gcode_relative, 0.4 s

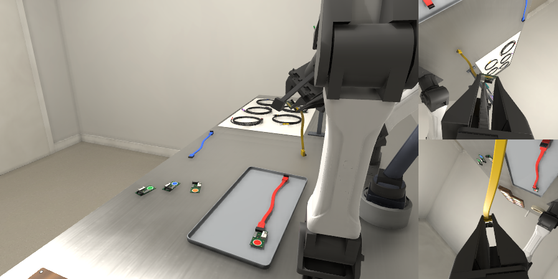R 237 -115 993, 50 79 -35, -74 18 -65, 13. L 240 -47 1020, 44 -64 -63, 73 -16 67, 24. Camera 18 665 1193, 51 -78 -35, -84 -54 -2

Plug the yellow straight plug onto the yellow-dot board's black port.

T1 G91 G1 X-0.6 Y-12.5 Z-0.6 A-2.3 B-0.7 C-0.1 S2.8
T2 G91 G1 X0.0 Y0.2 Z-0.5 A0.0 B0.0 C0.0 S13.8
